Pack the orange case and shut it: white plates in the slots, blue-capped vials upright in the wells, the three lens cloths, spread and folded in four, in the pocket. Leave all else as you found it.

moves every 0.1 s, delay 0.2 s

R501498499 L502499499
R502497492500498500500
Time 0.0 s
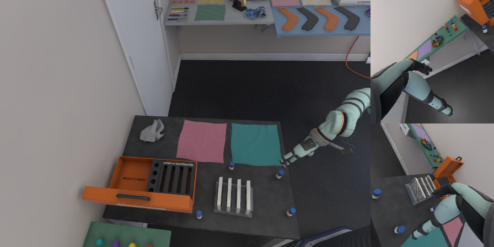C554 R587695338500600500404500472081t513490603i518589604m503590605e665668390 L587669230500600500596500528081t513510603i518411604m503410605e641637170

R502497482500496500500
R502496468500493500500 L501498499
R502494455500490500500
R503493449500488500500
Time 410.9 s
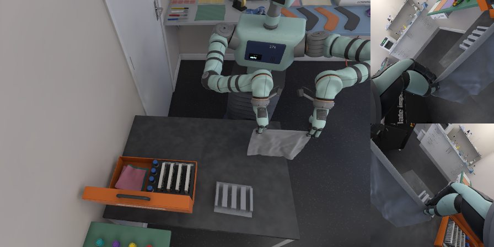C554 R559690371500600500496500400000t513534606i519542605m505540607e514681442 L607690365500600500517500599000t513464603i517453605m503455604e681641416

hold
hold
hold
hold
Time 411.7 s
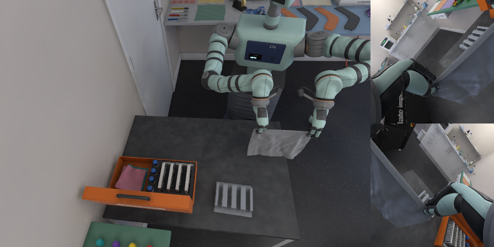C554 R559690371500600500496500400000t513534606i519542605m505540607e514681442 L607690366500600500517500599000t512464603i517453605m503455604e681641416

hold
R498500497 L498500497
R497501491 L497501491
R496503484 L496503484
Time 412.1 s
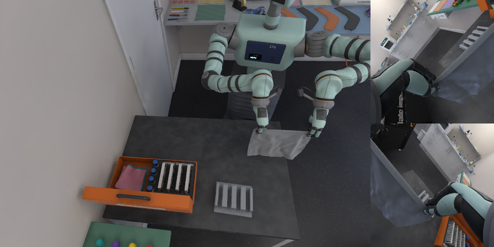C554 R559690370500600500496500400000t513534606i519542605m505540607e514681441 L607690365500600500517500599000t512464603i517453605m503455604e681642416

R495504480 L496504480
R495504479 L495504478
R495504479 L495505478
R495506479 L495506479
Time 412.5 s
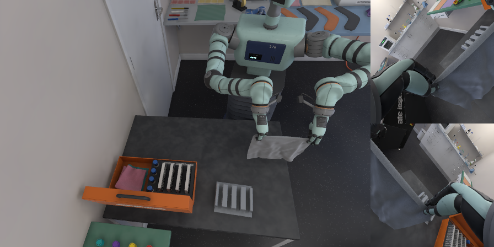C554 R557692362500600501496501400000t513534606i519542605m505540607e518678440 L605693356500600500517500599000t512464603i517453605m503455604e676644412

R496508480 L495508480
R496513484 L497513483
R497516489 L498516489
R499516502 L499516501
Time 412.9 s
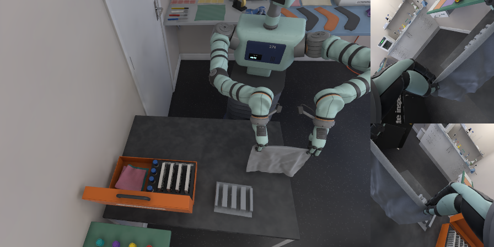C554 R556697352500600501496501400000t513534606i519542605m505540607e524675439 L603698347500600500517500599000t512464603i517453605m503455604e671648409

R501514515 L501514513
R501511522 L502510521
R501508524 L501507525e507497503
R501506525 L502506525
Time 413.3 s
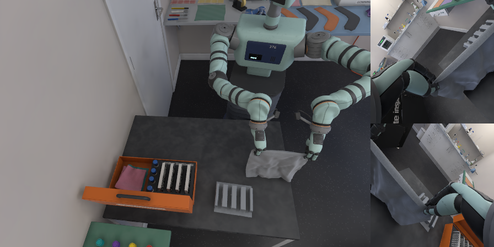C554 R556703355500600500496500400000t513534606i519542605m505540607e522680440 L603704349500600500517500599000t512464603i517453605m503455604e672650409

R502505526 L502505525
R502505525 L503505525
R502505525 L502504524
R502506525 L502504524
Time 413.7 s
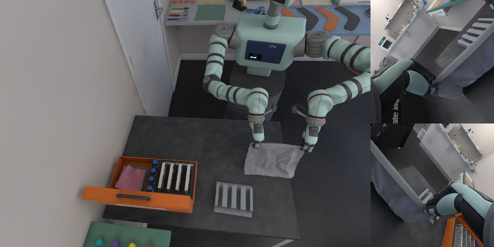C554 R557707366500600499496499400000t513534606i519542605m505540607e514690444 L605708361500600499517501599000t512464603i517453605m503455604e678649411

R501507525 L502506524
R501508524 L502508524
R502509522e491511506 L502509523
R501509520 L501509520
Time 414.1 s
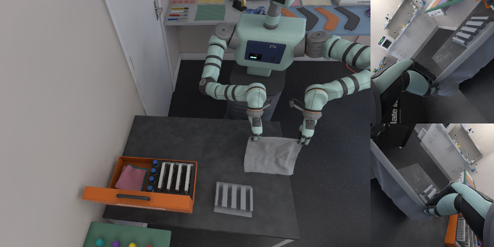C554 R558710377500600499496499400000t513534606i519542605m505540607e510697448 L606711371500600499517501599000t512464603i517453605m503455604e681649413

R501508518 L501508517
R501505514 L501505513
R500503510 L501503510
R499501506 L500501506
